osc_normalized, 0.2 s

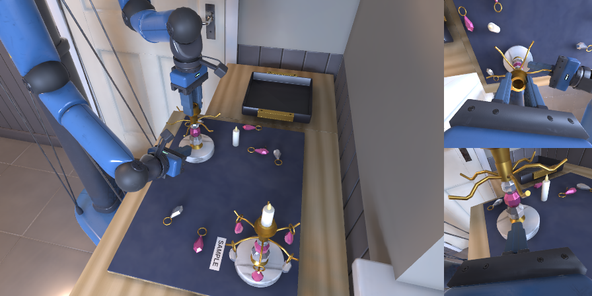R 399 -164 52, 28 86 -43, 95 -31 1, 0. L 413 -116 180, 1 0 -100, -35 -94 0, 29. Base. Camera 634 -731 668, -16 69 -71, 98 22 0

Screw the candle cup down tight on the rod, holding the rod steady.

[0.000, 0.000, 0.000, 0.000, 0.000, 0.000, 1.00, 0.000, 0.000, 0.000, -0.001, -0.002, -0.007, 1.00, 0.000, 0.000, 0.000]
